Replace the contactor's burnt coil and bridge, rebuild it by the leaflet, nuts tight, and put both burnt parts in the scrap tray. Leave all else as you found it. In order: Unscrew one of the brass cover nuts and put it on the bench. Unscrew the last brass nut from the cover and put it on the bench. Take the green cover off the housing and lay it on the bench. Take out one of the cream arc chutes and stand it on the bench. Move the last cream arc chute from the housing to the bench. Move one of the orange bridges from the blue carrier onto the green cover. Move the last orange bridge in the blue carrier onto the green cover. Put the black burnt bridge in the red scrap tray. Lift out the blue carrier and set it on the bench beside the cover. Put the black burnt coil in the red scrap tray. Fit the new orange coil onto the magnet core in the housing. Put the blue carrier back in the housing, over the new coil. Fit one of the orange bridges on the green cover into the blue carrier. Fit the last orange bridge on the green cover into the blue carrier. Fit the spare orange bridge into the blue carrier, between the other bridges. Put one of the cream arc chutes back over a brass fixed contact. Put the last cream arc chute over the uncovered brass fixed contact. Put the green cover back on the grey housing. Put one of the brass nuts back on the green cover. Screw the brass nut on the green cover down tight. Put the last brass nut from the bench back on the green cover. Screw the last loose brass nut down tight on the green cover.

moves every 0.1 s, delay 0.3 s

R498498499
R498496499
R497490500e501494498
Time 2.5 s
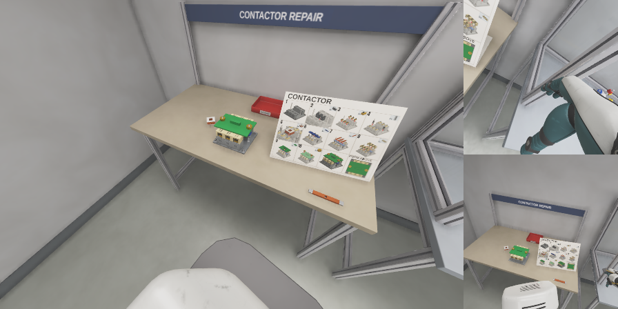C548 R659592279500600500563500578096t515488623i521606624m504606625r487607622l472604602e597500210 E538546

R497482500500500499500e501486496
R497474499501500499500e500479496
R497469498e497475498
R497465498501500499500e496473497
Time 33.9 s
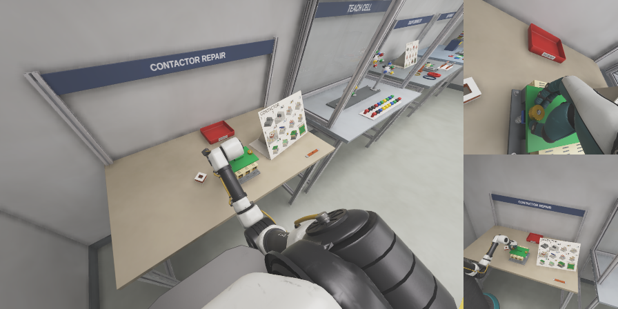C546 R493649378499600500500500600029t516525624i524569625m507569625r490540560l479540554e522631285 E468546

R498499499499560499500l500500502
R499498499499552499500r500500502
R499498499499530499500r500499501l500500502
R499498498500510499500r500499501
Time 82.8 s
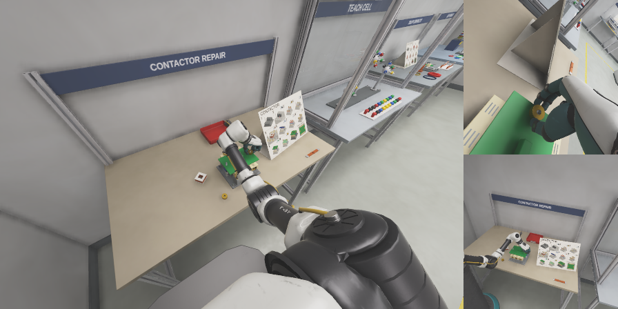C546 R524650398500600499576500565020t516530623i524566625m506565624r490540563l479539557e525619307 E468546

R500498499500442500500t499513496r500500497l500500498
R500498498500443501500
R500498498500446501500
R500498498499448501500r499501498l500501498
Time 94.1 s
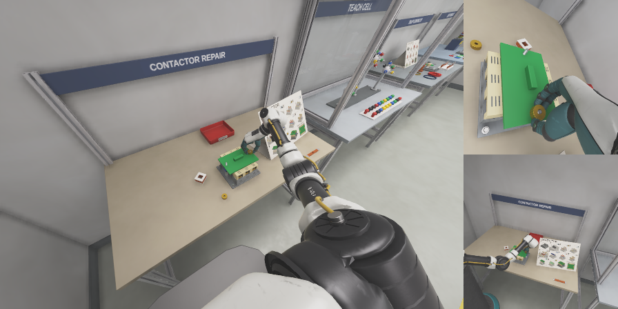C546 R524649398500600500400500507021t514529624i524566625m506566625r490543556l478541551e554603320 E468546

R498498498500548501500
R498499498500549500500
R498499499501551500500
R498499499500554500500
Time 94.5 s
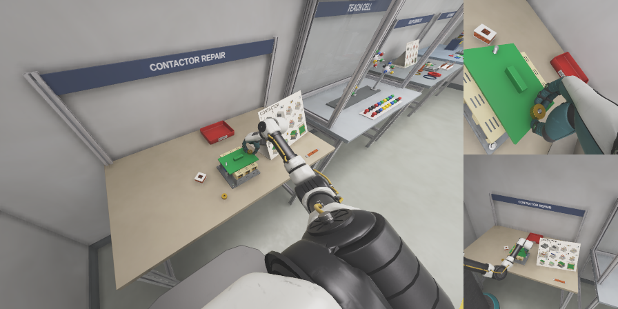C546 R525649398501600500420501560026t514528624i524569625m506569625r490543556l478541551e563611308 E468546

R498499499500557500500
R498499499500560499500
R498499499500561499500t501498500r500498503l500499502
R498499499499560499500
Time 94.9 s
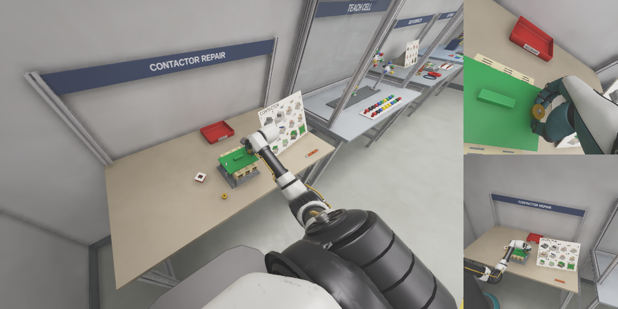C546 R524649398500600500477500597026t514528624i524569625m506569625r490543556l478541551e556620301 E468546

R498499499499560499500r500497504l500498505
R498499499499559499500t500499500r500499506l500499503
R498498499499558499500
R499498499499544499500l501500502
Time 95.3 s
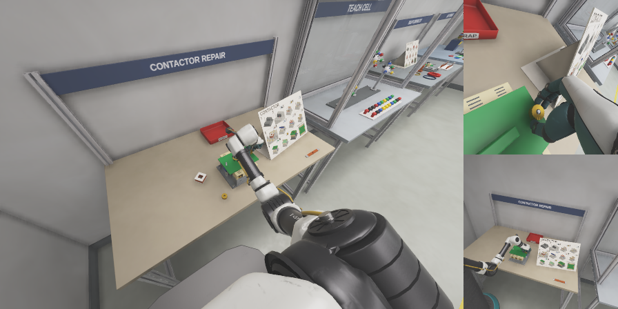C546 R524649398499600500557500582028t515526624i524569625m506569625r490541558l478541553e534623303 E468546

R499497498499522499500t500499500r500500502
Rr500500502
Rl500500502
R500498498500500500500
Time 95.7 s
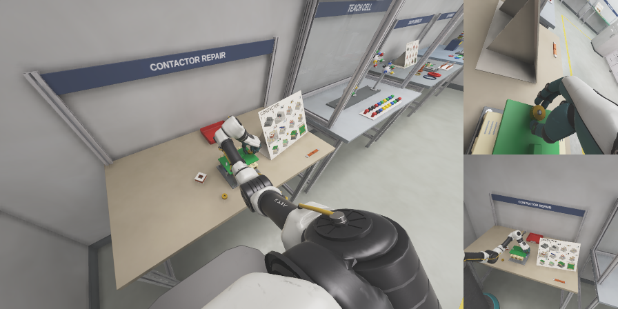C546 R524650398500600501598500521028t515525624i524569625m506569625r490540564l478539556e518611314 E468546

hold
hold
R499498499500499500500t500504500i500495500m500495500
R499498499500497500500
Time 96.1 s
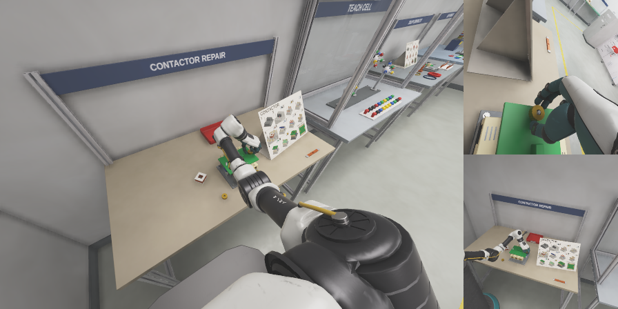C546 R524649398500600500599500516029t515525624i524569625m506569625r490540566l479539559e517610315 E468546

R500498498500491500500i500495500
R500498498500483500500t500499500i500499500m500499500
R500499498500467501500t501504499i499497499m500498499r500500499
R500499498500453501500t501510498i499495498m500496498r500500497l501500497
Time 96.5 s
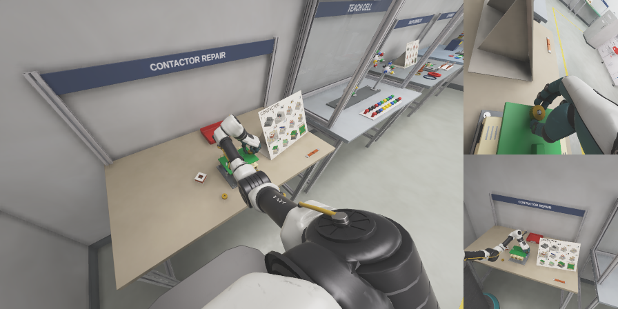C546 R524649398500600500598500518024t515527624i524566626m506566625r490540566l478539559e517610315 E468546

R500498497500444500500t501512497i499494498m500494498
R500497498501443500500m500495498r500500497
R500498498501442500500i499493498m500494498r500500497l501500498
R500498498501442500500i499492498l500500498
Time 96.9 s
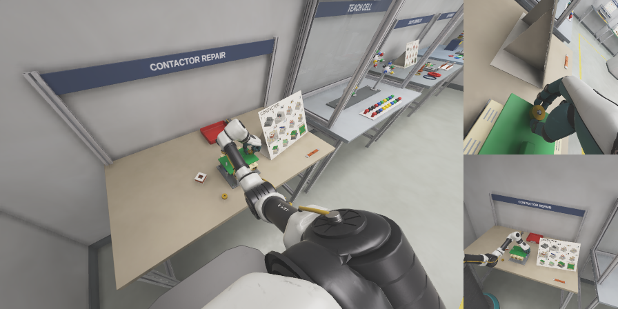C546 R524650398500600499583501556022t516528624i523565625m506564625r490540565l479539558e525618307 E468546

R500497498500442500500t499509498r500500497l500500498
R500497498500443501500l500500498
R500498498500445501500r500501497l500501498
R500498498500448501500
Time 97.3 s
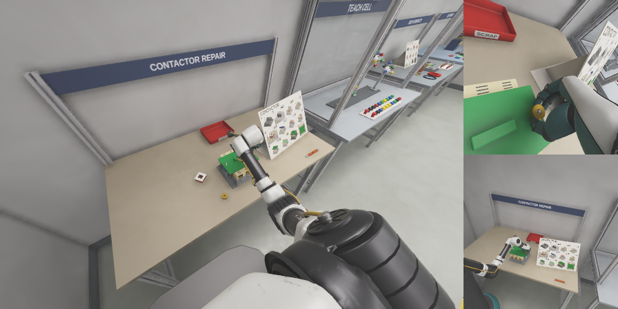C546 R524650398501600500518500598020t516530624i524566625m506564625r490540561l479539555e544624300 E468546

R500497498499451501500
R500497498499452501500r500501498l500501499
R500498498499453501500
R501498499499453501500
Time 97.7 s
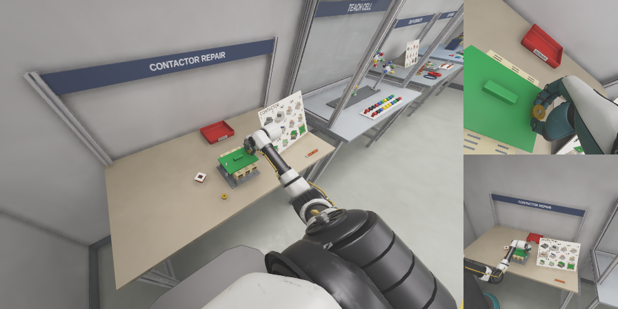C546 R524650398501600501446500584020t515530624i524565625m506565625r490541558l479540553e562616303 E468546

R501498499499454501500i499494499r499501499l500501499
R500497498500468501500
R500497497500485500500
hold
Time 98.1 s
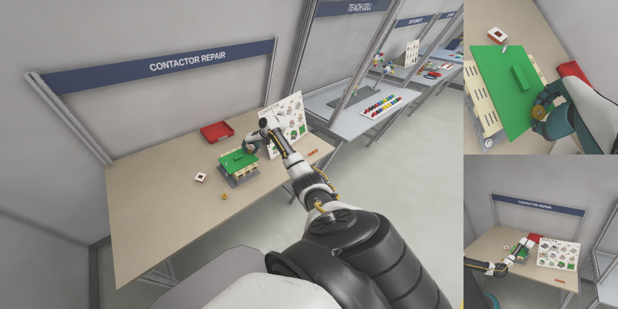C546 R524650398501600500406501533020t514529624i524565625m506565625r490542556l478541552e559607314 E468546

hold
R500497497500502500500t501508498i499495498m500495498
R500497498500506500500t500503499i500498499m500498499
R501498498500521500500t500499500i500501500m500501500
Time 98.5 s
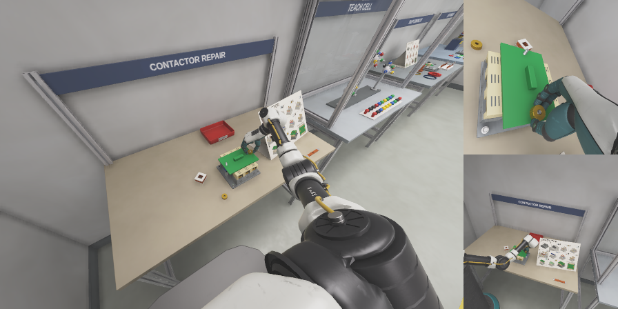C546 R524649398500600500400500505020t514529624i524565626m506565625r490542556l478542551e553602320 E468546

R501498498500537499500t500497500i500503500m500503500
R500498497500546500500t501497500i500503500m500503500
R499497498500548501500
R499498498500549501500
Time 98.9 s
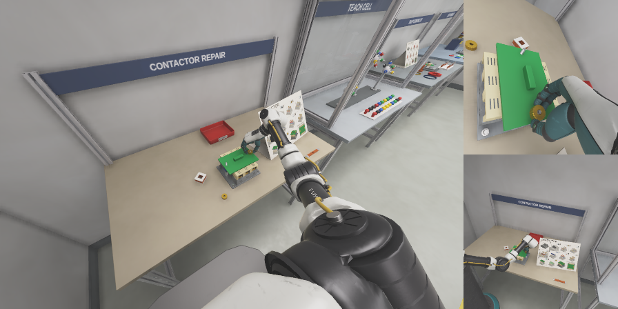C546 R524649398500600500401500516022t514528624i524566625m506566625r490542556l478542551e556604317 E468546

R498498499500550500500
R498499499501551500500
R498499499501553499500
R498499499500557499500i500501500r500499502l500499501
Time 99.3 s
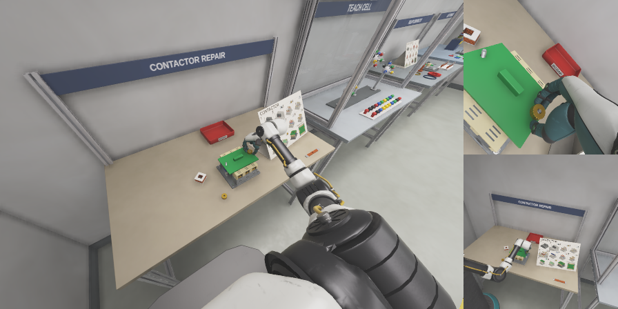C546 R524649398500600499431500572028t515526624i524569625m507569625r490542556l478542551e564613306 E468546

R498498499500560499500
R498499499500560499500r500500503l500499501
R498499499500561499500r500499503l501498505
R498499500499560499500i500499500
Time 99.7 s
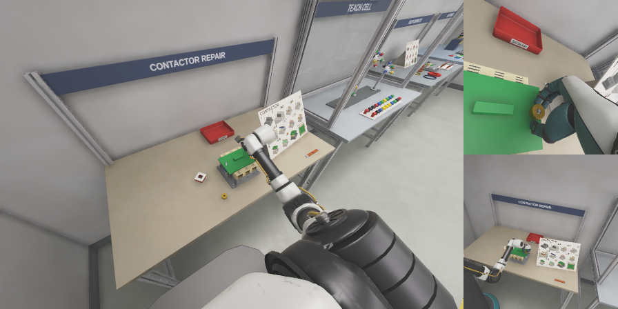C546 R524649398499600500498500600028t515525624i524569625m507569625r490542556l478542551e551622300 E468546

R498498500499560499500t500499501r500499506l501499503
R499498499499558499500l501500502
R499497498500544499500r500500504
R499497498500523499500r500500502l500500502
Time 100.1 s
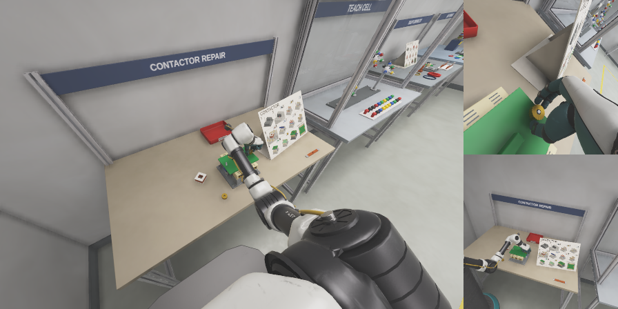C546 R524649398499600500572500569029t515525624i524570625m507569625r490541560l478539555e529621305 E468546

Rl500500502
hold
hold
R499498498500499500500t500506500i500495500m500495500
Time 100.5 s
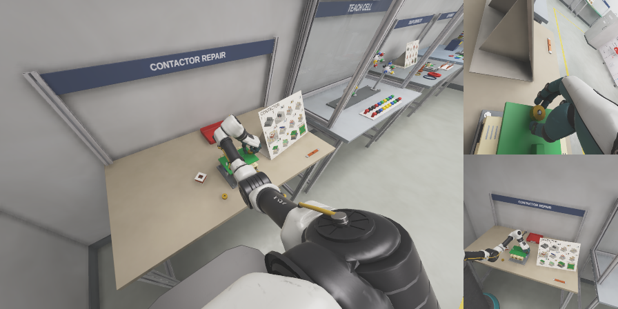C546 R524649398500600501599500516029t515524625i524569625m507569625r490540565l479539558e517610314 E468546

R499499499500497500500
R499499499500491500500t500503499i500499500m500499500
R500498498500483500500t501507498i499497499m500498499r500500499
R500498498500467501500t501511497i499495498m500496498r500500497l501500497
